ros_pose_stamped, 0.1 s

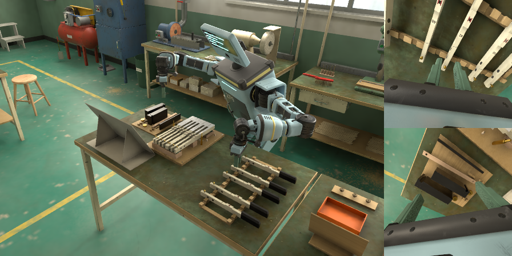R 490 -288 222, 0 1 -100, 35 94 1, 110. L 398 477 122, 0 -1 -100, 81 58 0, 26. Base. Camera 1156 1461 1032, -39 -77 -50, -90 44 1
right_pose: {position: {x: 0.4896, y: -0.2884, z: 0.2225}, orientation: {x: 0.178, y: 0.984, z: 0.003, w: 0.001}}
right_gripper: {position: 0.1100}
left_pose: {position: {x: 0.3984, y: 0.4769, z: 0.1225}, orientation: {x: 0.457, y: 0.890, z: -0.003, w: 0.002}}
left_gripper: {position: 0.0256}
base: {forward: 0.0000, left: 0.0000, turn_left: 0.000}

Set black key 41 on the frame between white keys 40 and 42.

right_pose: {position: {x: 0.4896, y: -0.2884, z: 0.2226}, orientation: {x: 0.178, y: 0.984, z: 0.003, w: 0.002}}
left_pose: {position: {x: 0.3835, y: 0.5328, z: 0.0895}, orientation: {x: 0.521, y: 0.853, z: 0.001, w: 0.001}}
